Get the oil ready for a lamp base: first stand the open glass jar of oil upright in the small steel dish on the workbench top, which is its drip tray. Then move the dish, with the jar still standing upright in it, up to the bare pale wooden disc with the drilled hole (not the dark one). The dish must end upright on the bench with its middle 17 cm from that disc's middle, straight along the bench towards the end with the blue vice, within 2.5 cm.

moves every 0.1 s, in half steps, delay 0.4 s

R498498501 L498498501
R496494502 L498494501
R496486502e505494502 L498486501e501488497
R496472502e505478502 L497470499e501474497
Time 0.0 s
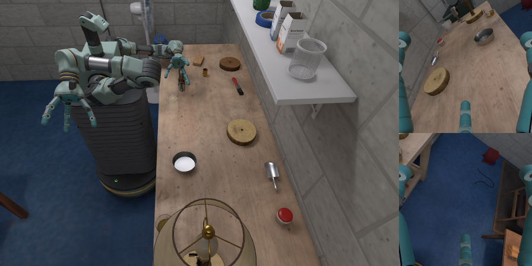C549 R392651384510552415401500488142t500418647i571541647m429541647e453635440 L478694521518513403402503482142t500582647i571459647m429459647e436723629

R497456499e505462502 L496454500e499458498
R497440499e505450502 L496440500e502444499
R497428499e504444503 L496428500e504434498
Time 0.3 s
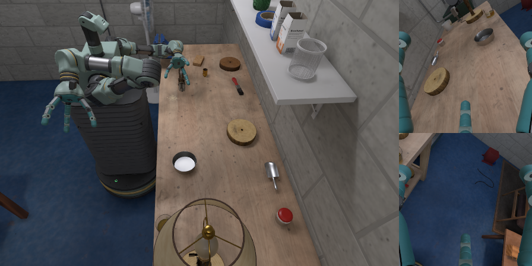C549 R392651384510552415401500488142t500418647i571541647m429541647e453635440 L478694521518513403402503482142t500582647i571459647m429459647e435723629

R496426502e504442503 L498426501e505432497
R496430502e504442503 L498428501e504434498
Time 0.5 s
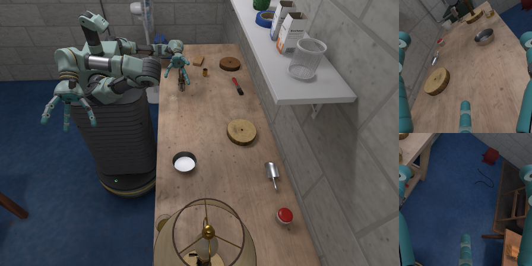C549 R392650384510552415401500488142t500418647i571541647m429541647e453634440 L478693521518513403402503482142t500582647i571459647m429459647e436722629

R496434502e504444503 L498434501e502438499
R498436501e506446504 L498436501e502440499
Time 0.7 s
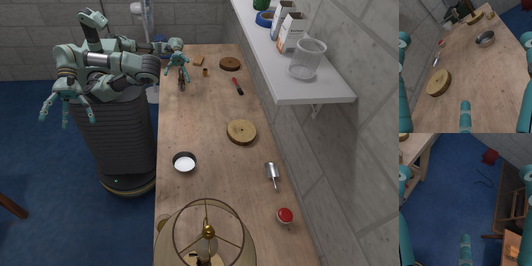C549 R392646384510552415401500488142t500418647i571541647m429541647e453630440 L478689521518513403402503482142t500582647i571459647m429459647e436718629

R498438501e506446504 L497438499e501442497
R498438501e505446502 L497438499e501442497
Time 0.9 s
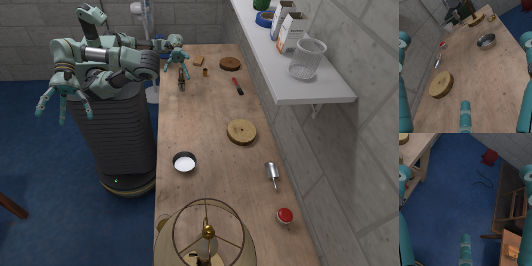C549 R392640384510552415401500488142t500418647i571541647m429541647e452625440 L478683521518513403402503482142t500582647i571459647m429459647e436712629

R497438499e505446502 L497438499e499442498
R496438500e505446502 L496436502e500440500
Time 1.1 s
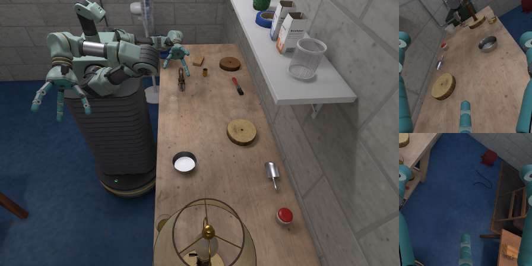C549 R392635384510552415401500488142t500418647i571541647m429541647e452620440 L478678521518514403402503482142t500582647i571459647m429459647e436707629

R496440500e505448502 L496438502e500442500
R496440502e505448502 L496440502e500444500
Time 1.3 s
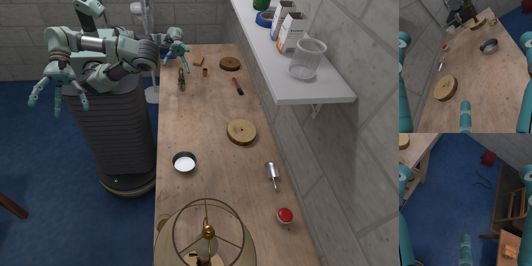C549 R392630384510552415401500488142t500418647i571541647m429541647e452616440 L478673521518513403402503482142t500582647i571459647m429459647e436703629

R496442502e505448502 L497442499e499444498
R498440501e507448501 L497442499e499444498
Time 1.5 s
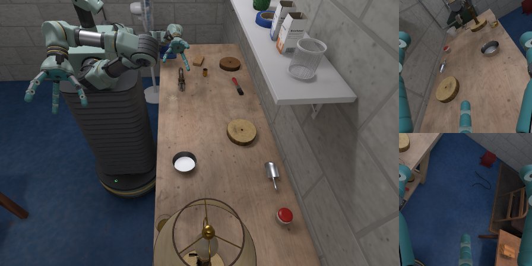C549 R392626384510552415401500488142t500418647i571541647m429541647e452611440 L478669521518513403402503482142t500582647i571459647m429459647e436698629

R498446501e507448501 L497446499e497446499
R497458499e508456498 L498456501e495454498
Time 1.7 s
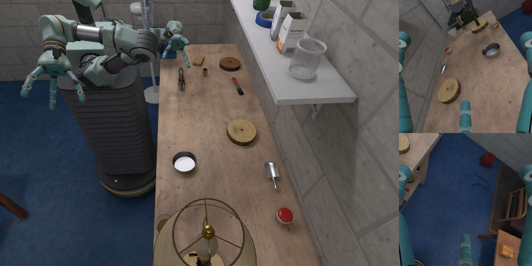C549 R392621384510552415401500488142t500418647i571541647m429541647e452606440 L478664521518513403402503482142t500582647i571459647m429459647e436693629

R496474500
L496486502
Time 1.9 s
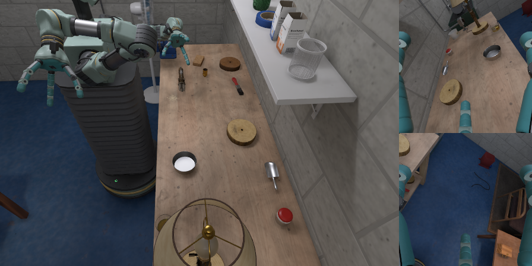C549 R392617384510552415401500488142t500418647i571541647m429541647e452602440 L478660521518513403402503482142t500582647i571459647m429459647e436689629

R496494502
hold
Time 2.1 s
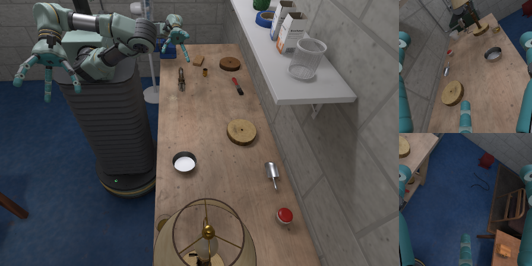C549 R392612384510552415401500488142t500418647i571541647m429541647e452598440 L478655521518513403402503482142t500582647i571459647m429459647e436685629

hold
hold
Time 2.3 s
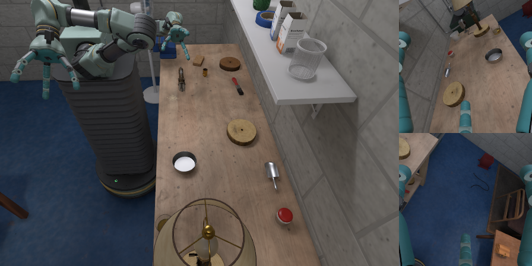C549 R392610384510552415401500488142t500418647i571541647m429541647e453594440 L478652521518513403402503482142t500582647i571459647m429459647e436681629

hold
R502498499499502503500t500507500i494497500m506497500
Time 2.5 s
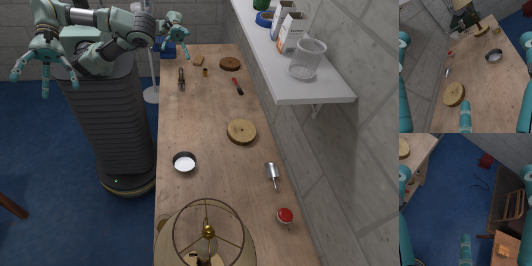C549 R392610384510552415401500488142t500418647i571541647m429541647e453593440 L478652521518513403402503482142t500582647i571459647m429459647e435681629

R507498497499504507500t500512500i490494500m510494500 L497496499
R520502491499508516500t500511500i490494500m510494500
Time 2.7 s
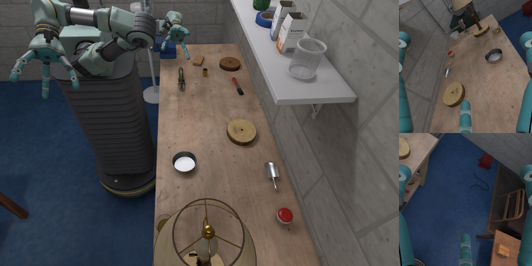C549 R392609384510552415401500488142t500418647i571541647m429541647e453593440 L478652521518513403402503482142t500582647i571459647m429459647e435681629

R534508484497512526500t500509499i491495499m509495499
R552518474496514535500t500506500i497498500m503498500
R570530465493512543500t500505500i497498500m503498500
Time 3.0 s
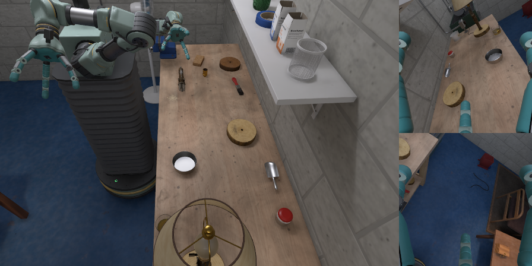C549 R392609384510552415401500488142t500420647i569540647m431540647e453593440 L478652521518513403402503482142t500582647i571459647m429459647e435681629

R583546455495508546500t500497501i495497501m505497501
R592562446494500549500t500508502i480488500m520488500
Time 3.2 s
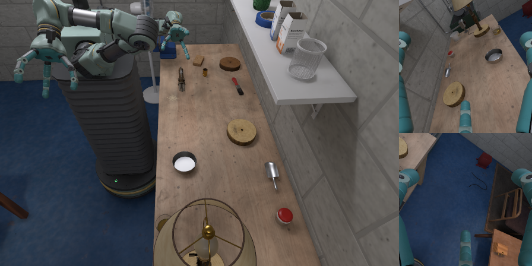C549 R393609384507552415401497490126t500429647i561535647m439535647e455597439 L478652521518513403402503482142t500582647i571459647m429459647e435681629

R592578442495492546500t500502500i498499500m502499500
R593590439493482543500t500506500i496498500m504498500
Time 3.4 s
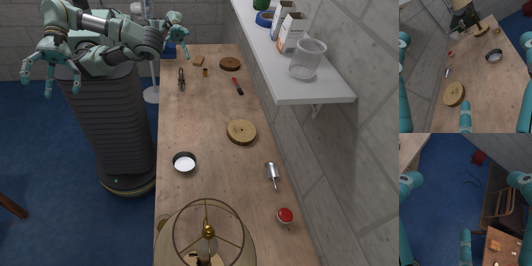C549 R396611382500551414401489493116t500434647i557533647m443533647e459607437 L478652521518513403402503482142t500582647i571459647m429459647e435681629

R589598441496474539500t500498498i509505499m491505499
R586604442495468537500e460690494
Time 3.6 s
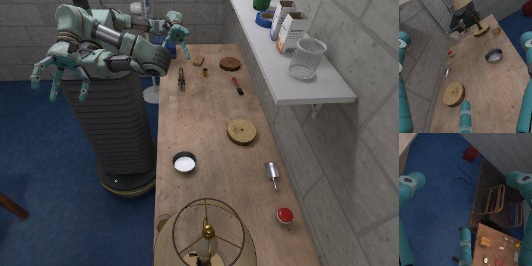C549 R402613379491550414403477497114t500435647i556532647m444532647e464622434 L478652521518514403402503482142t500582647i571459647m429459647e435681629

R580606445495464533500t500498499
R577608447496460530500
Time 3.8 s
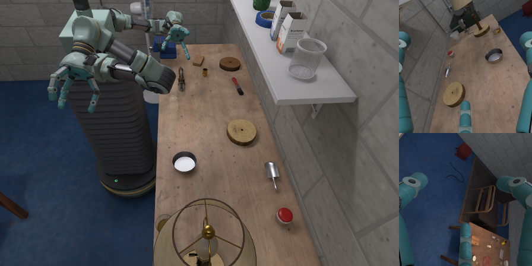C549 R410619375485547413407464496095t500439648i546526648m454526648e466640431 L478652521518514403402503482142t500582647i571459647m429459647e435681629

R572608451496458530500
R567608454498456529500
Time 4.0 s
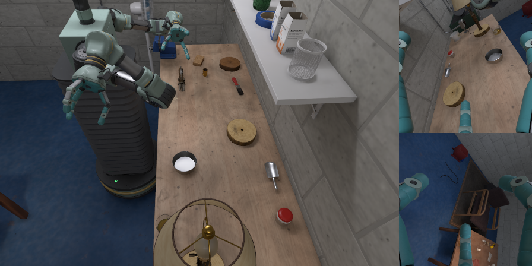C549 R417626370485544412412454492101t500439647i549528647m451528647e464656429 L478652521518514403402503482142t500582647i571459647m429459647e435681629

R561606456498456529500
R556604459498456529500
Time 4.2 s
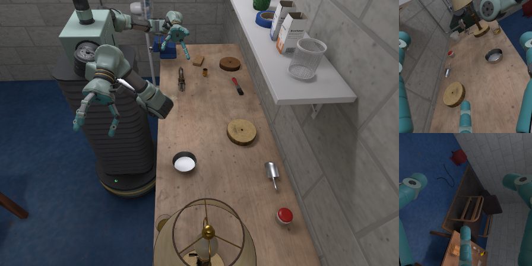C549 R423634365488542410418445485108t500437646i554531647m446531647e461670428 L478652521518514403402503482142t500582647i571459647m429459647e435681629

R552600460498456529500
R551600463500454529500e389592490
